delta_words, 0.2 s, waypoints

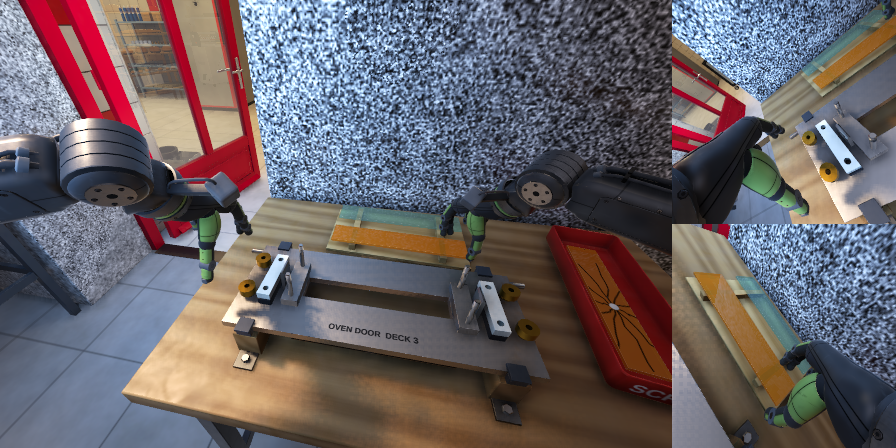R 258 371 437, 0 100 0, -24 0 97, 67, tips 15 6 124, 24 88 126, 6 88 126, -10 40 66, -22 39 60. L -181 304 339, 0 100 -1, -19 -1 -98, 96, tips 15 13 123, 24 -105 124, 6 -107 125, -10 -40 66, -22 -39 59. Base. Camera 430, 0 60 80, 100 0 0

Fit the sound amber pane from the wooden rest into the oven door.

R left 51 up 1 away 19 cw 12 open 1t500499500m500500500r500500500l501500499 L right 0t500500500i500500500m500500500r500500500l500500500
